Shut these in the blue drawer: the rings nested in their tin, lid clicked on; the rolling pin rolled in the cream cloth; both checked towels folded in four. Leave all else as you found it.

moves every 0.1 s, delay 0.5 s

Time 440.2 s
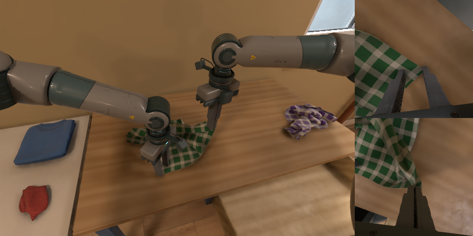C541 R531607356500600500587500550002e614538337 L487638333500600500450500413035e409539320 E486541

hold
hold
hold
hold
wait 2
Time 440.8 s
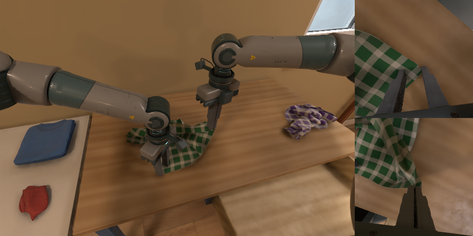C541 R531607356500600500587500550002e614538337 L487638333500600500450500413032e409539320 E486541

L499502499500500500496
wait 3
L499502498500500500496
hold
hold
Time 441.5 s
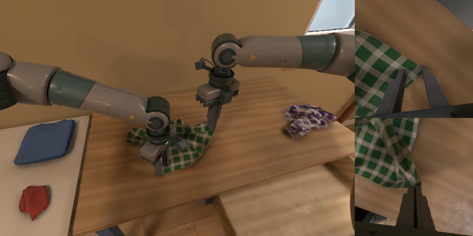C541 R531607356500600500587500550002e614538337 L487638333500600500450500413030e409539320 E486541

hold
L499502498499500500495
hold
hold
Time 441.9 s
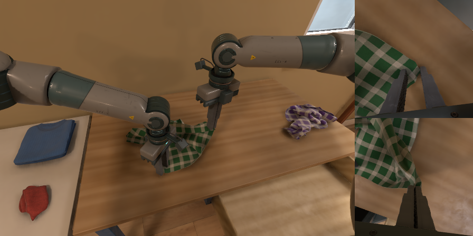C541 R531607356500600500587500550002e614538337 L487638333500600501450500413026e409539320 E486541

hold
L499502498500500500497
L499502498500500500497
L499502498500500500495
hold
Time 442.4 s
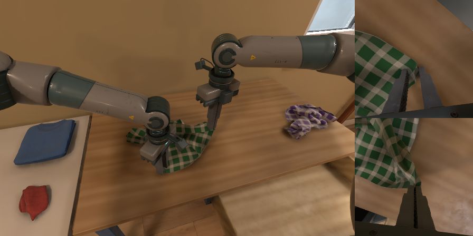C541 R531607356500600500587500550002e614538337 L487638333500600500450500413022e409539320 E486541

L499502499500500500496
hold
L499502498500500500497
hold
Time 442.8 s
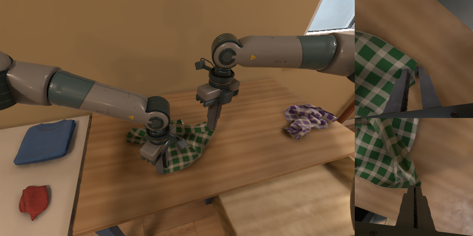C541 R531607356500600500587500550002e614538337 L487638333500600500450500413019e409539320 E486541

L499502498499500500497
hold
L499502499500500500504
hold
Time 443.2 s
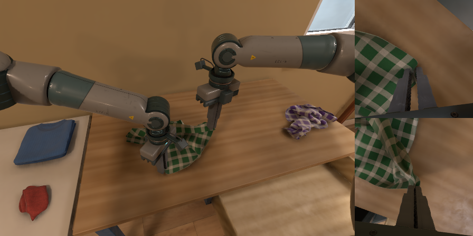C541 R531607356500600500587500550002e614538337 L487638333500600500450500413011e409539320 E486541

L499502499500500500495
hold
hold
hold
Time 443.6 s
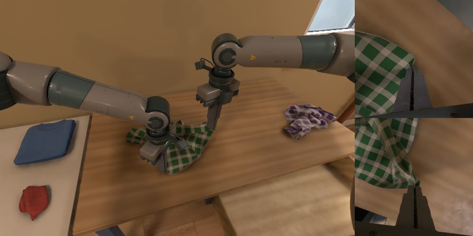C541 R531607356500600500587500550002e614538337 L487638333500600500450500413003e409539320 E486541

hold
hold
hold
hold
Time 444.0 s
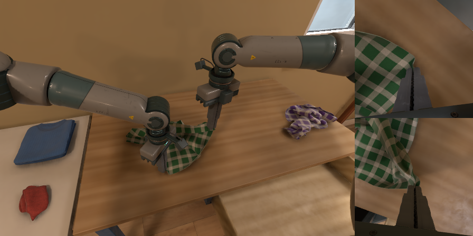C541 R531607356500600500587500550002e614538337 L487638333500600500450500413002e409539320 E486541

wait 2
R499498499500499500500 L499501499
R499497498 L498500499
R499495498 L498497499
R500493497501498500500 L497493499
R500491497501497500500 L497488498501499500500
R500488496501497500500 L496484498
R500485496501496499500 L495481498501499500500
R500483496501496499500 L494478499501499501500
R499481496501495499500 L493475499501498501500
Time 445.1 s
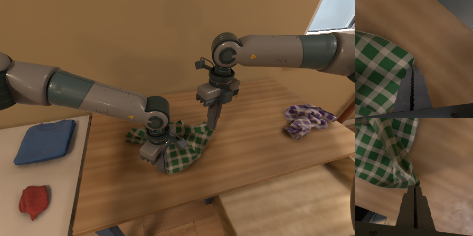C541 R531606356500600500586500551002e614538336 L487637333500600500450500413002e409539319 E486541

R499479496501494499500 L492472499502498500500
R499476496502493499500 L490468499502498500500e489478490
R499473495502492499500 L487466498502498500500e487476488
R498472495502492500500 L485464498502498501500
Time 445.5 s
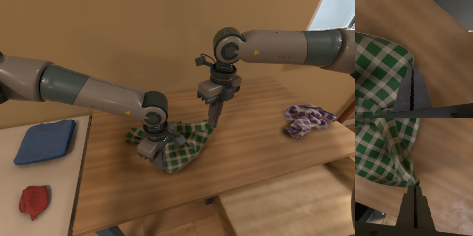C541 R532602355500600501584499554002e614536336 L485632332500600501451501413002e407535318 E486541

R498471495502492500500 L483464497501498501500
R498471495502492499500 L482465498502498501500
R497471496502492499500e496484498 L480466497502498500500
R496470495502492499500 L480465497502497500500
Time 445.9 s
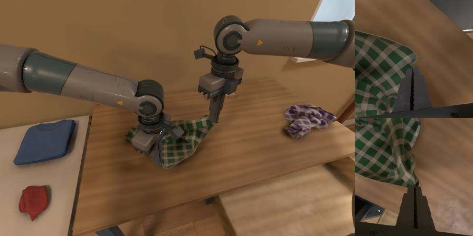C541 R532595354501600503580497560002e614533335 L483622332500600503453503412002e404528315 E486541

R496471495502492499500 L480465497502497500500
R496471495502491499500 L480465497
R495471495502491499500 L481465497502498501500
R495471495502492499500 L481465497502498501500e485480481
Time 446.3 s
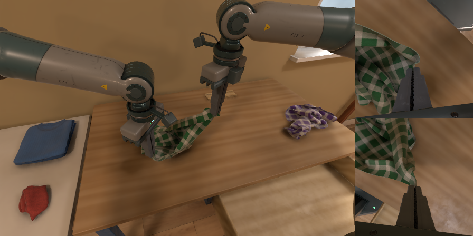C541 R531587353501600505575496566002e614529335 L478612332499600505455504411002e400522312 E486541

R494471495502492500500 L482465497502497501500e485480480
R494471495502492500500 L482464497502497500500e486481480
R493471495503492500500 L483464496502497500500
R493472495502492499500 L483463497
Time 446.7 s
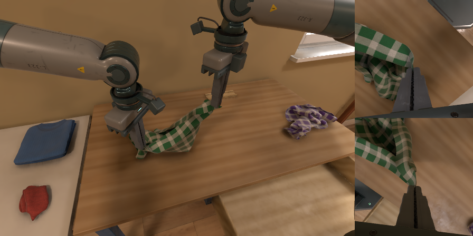C541 R530578352501600507568494573002e612524334 L472601332499600507457506410002e393516306 E486541

R493471495502492499500 L484464496502498501500
R494471495502491499500 L484463497502498501500
R494471495502491499500e492483496 L485463496502497501500
R494471495503491499500e493479493 L486462496502497500500
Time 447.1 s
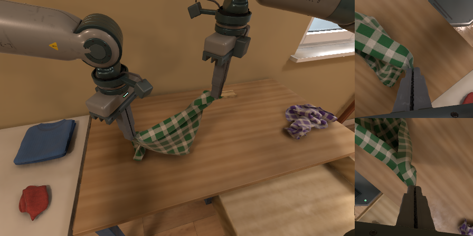C541 R528567351500599510560492579002e610519333 L465589331498599510460509409002e387508298 E486541

R494471495503492499500e494475490 L487462496502497500500
R494471495503492500500e495477490 L487462496502498500500
R495471495502492500500e494481492 L487463496502498501500
R495471496502492500500e494480491 L488462496502498501500
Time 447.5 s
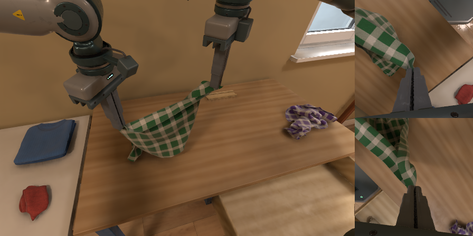C541 R526558350500599512552489585002e607514332 L460577331497599512462510408002e383503291 E486541

R495471496502492499500e494478489 L488462496502498501500
R495471496502492499500e494479489 L489462496502497500500
R496471495503492499500e494482491 L489462495502497500500
R496471495503492500500e495482489 L490461496502497500500
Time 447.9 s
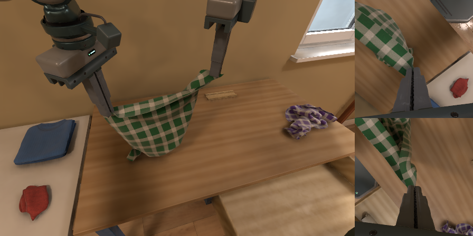C541 R525550349500599515545487588002e606508330 L457566330497599514465512407002e381499287 E486541

R496471496503492500500e495479487 L490461496502498501500
R497471497502491500500e495481488 L491461496503498501500
R497471496502491499500e494484490 L492461495503498501500
R497470496502491499500e494483489 L493461496503497501500
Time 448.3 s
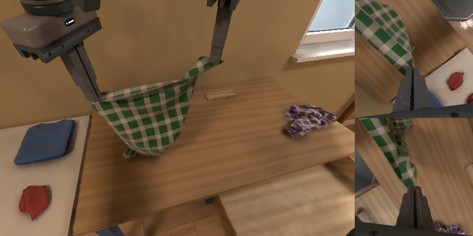C541 R523540348499599517536484592002e604499325 L453553329497599516468514407002e379493280 E486541

R497470496503492499500e494481486 L494461496
R498470497502492499500e494482487 L494461496502497500500
R498471497503492499500e494485489 L495461496502497500500
R498471497503492499500e494485488 L496461496502497500500
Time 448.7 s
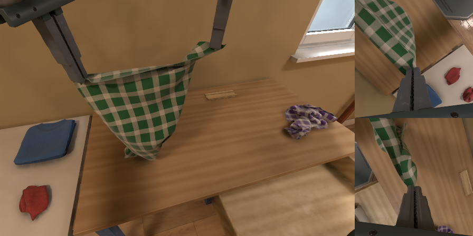C541 R522531347497598519527482595002e603493321 L450540328496598519470517406002e379489275 E486541

R498472497503492499500e494483486 L497461496502498501500
R498473497502493500500e494485487 L497463496502498501500
R498474497502493500500e494488491 L497466495502498501500
R499477497502494500500 L498470496502498501500
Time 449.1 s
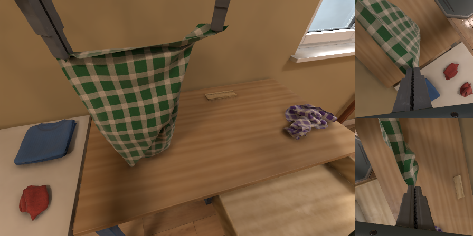C541 R521522347496598521518480596002e601487317 L448528327495598521472519406002e381484271 E486541

R499479497502494499500 L498473497502498501500
R499482497501495499500 L498476497e508489491
R499485498501496499500 L498479497e508488489
R499487498501496500500 L498483497501499500500e508488488
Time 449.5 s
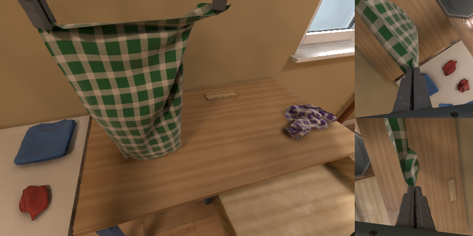C541 R521514346495597523511477597002e600483314 L447517327494597522474520406002e383481269 E486541

R499490498501497500500 L499486497501499500500e507490489
R500492498 L499490498
L500493498
L499496499
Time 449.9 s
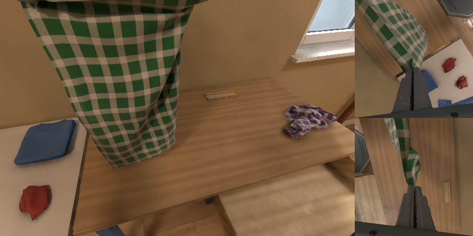C541 R520507346494597524504476597002e598480312 L446508326493597524476522405002e387476265 E486541

R500498499
hold
hold
hold
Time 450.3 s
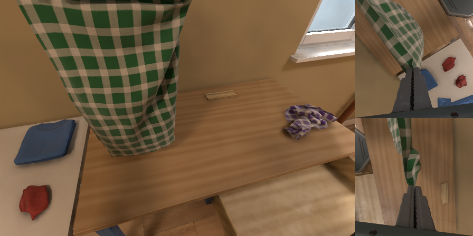C541 R520504346493597525502475597002e597480311 L446505326493597524477522405002e388474263 E486541

hold
hold
hold
hold
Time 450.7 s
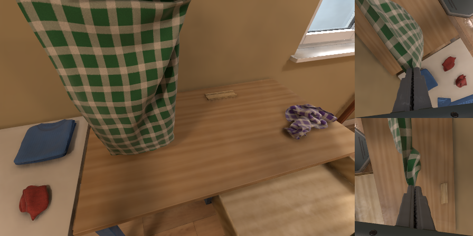C541 R520504346493597525501475597002e597480311 L446504326493597524477522405002e389473262 E486541

hold
hold
hold
hold
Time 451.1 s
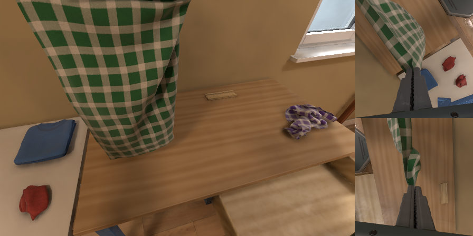C541 R520504346493597525501475597002e597480311 L446504326493597524477522405002e389473262 E486541

hold
hold
hold
hold
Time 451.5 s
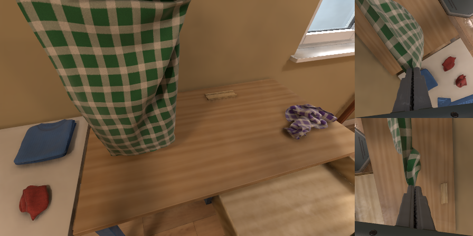C541 R520504346493597525501475597002e597480311 L446504326493597524477522405002e389473262 E486541

hold
E503496
E515481
E530461
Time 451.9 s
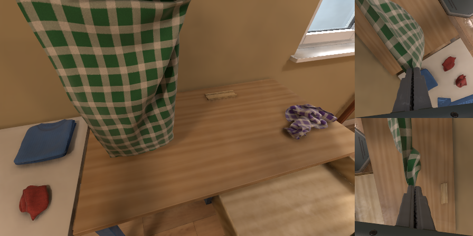C541 R520504346493597525501475597002e597480311 L446504326493597524477522405002e389473262 E486541

E537451
E529461
hold
hold
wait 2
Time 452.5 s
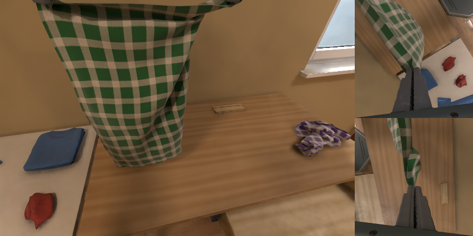C534 R531507342495597525511475596002e604482301 L455507330496597525468522408002e392476272 E491534

hold
hold
hold
hold
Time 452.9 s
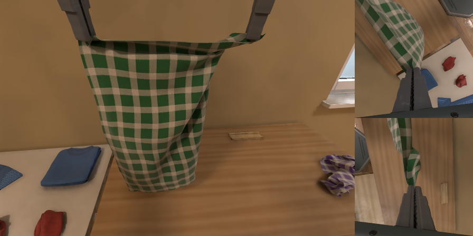C530 R537508340497597526516475596002e608484294 L461508332497597525462522410002e395478278 E494530

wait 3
R500499498500501500500
R500498498500503500500
R500498498500506501500 L499498498
R500498499500509502500
R500498499500511503500
R501498499500514504500 L500498499
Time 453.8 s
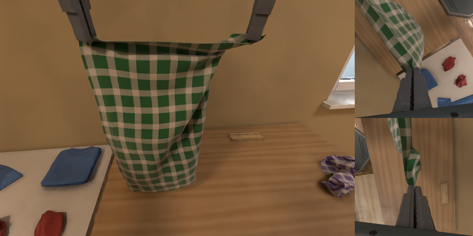C530 R537508340497597526516475595002e608484294 L461508332497597525462522410002e395478278 E494530

R501498498500516504500 L500498499
R501498498500519505500 L499498499
R500498499500521505500e498494493 L499498498
R500498499500523506500 L499498498
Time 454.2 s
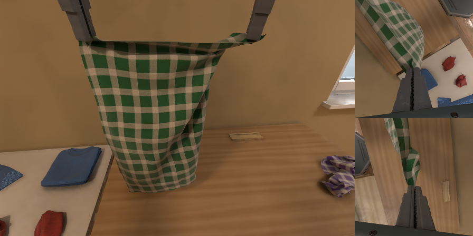C530 R537508340497597526525476594002e608483294 L461508331497597525462522410002e395477277 E494530

R500497499500524506500 L499497498
R500497498499524506500
R500498498499525506500
R500498499499525507500 L499498499
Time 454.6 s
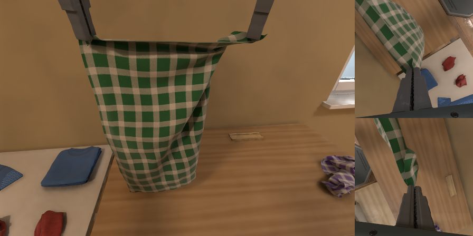C530 R538508340497597526544478587002e608482292 L461508332497597525462522410002e395477277 E494530

R501498499500525507500 L499498499
R501497499500525507500e498493491
R501498498500525506500 L499498498
R501497498499525506500 L499497498
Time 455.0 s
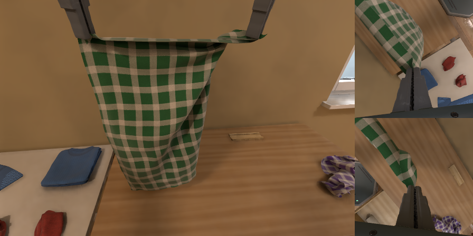C530 R538507340497597526565482574002e608480290 L461507332497597525462522410002e395477277 E494530

R500498499499525506500
R501497499499525506500
R502498499500525506500 L498498499
R502497499500526506500
